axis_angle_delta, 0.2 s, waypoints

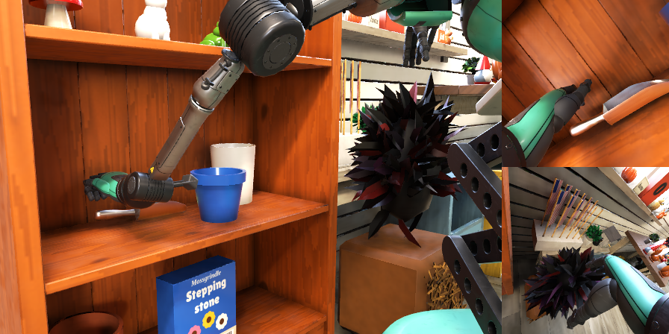R 505 77 769, 0 0 -100, 100 0 0, 96, tips 15 -12 123, 21 106 124, 4 106 125, -13 107 122, -28 104 102. L 316 781 435, 49 42 -77, -58 -51 -64, 0, tips 65 -95 80, 23 -81 105, 5 -84 111, -14 -79 106, -32 -69 91. Camera -580 473 660, 99 1 -15, 1 -100 -1

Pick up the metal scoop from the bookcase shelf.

right position: 0.0 0.0 0.0
left position: 0.0 0.0 -0.6; rotation: 0.80 0.58 0.12 0.1; index: 0.0 0.0 0.0; middle: 0.0 0.0 0.1; ring: 0.0 0.0 0.0; little: 0.0 0.0 0.0
